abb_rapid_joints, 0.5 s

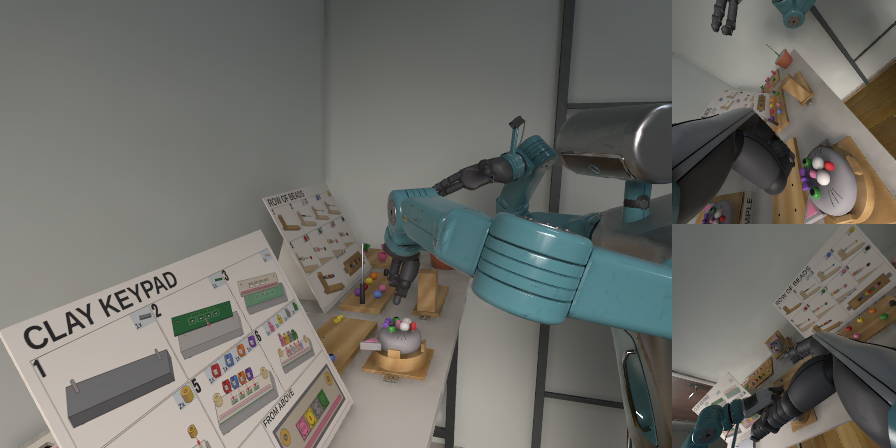R joints 96 52 -16 144 79 -86 149, 478 -127 313, 30 95 -12, 86 -32 -39, 96, tips 15 -12 123, 21 106 124, 4 106 125. L joints 134 40 -98 106 110 -47 -19, 580 51 113, 19 -7 -98, -18 98 -11, 0, tips 24 -45 84, 17 -49 125, 6 -44 75. Torso joints 62. Camera 451 915 408, 27 -95 -18, -96 -27 0
T_ROB_R: MoveAbsJ [95.9,52.3,-16.3,144.0,78.6,-85.9,149.4], vmax, fine, tool0;
T_ROB_R: g_MoveTo 96.0;
T_ROB_R: Set_thumb [15.0,-12.0,123.1];
T_ROB_R: Set_index [21.2,105.6,124.3];
T_ROB_R: Set_middle [4.0,106.3,125.3];
T_ROB_L: MoveAbsJ [134.1,39.7,-97.7,105.6,109.7,-47.1,-18.9], vmax, fine, tool0;
T_ROB_L: g_MoveTo 0.0;
T_ROB_L: Set_thumb [23.9,-45.2,83.7];
T_ROB_L: Set_index [17.1,-49.0,124.9];
T_ROB_L: Set_middle [5.9,-43.8,75.4];
Set_torso [62.4];

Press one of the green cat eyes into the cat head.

T_ROB_L: MoveAbsJ [131.6,39.7,-99.1,106.7,106.7,-45.0,-18.1], vmax, fine, tool0;
T_ROB_L: Set_thumb [21.4,-44.4,80.5];
T_ROB_L: Set_index [16.9,-47.6,124.4];
T_ROB_L: Set_middle [5.7,-43.7,74.1];
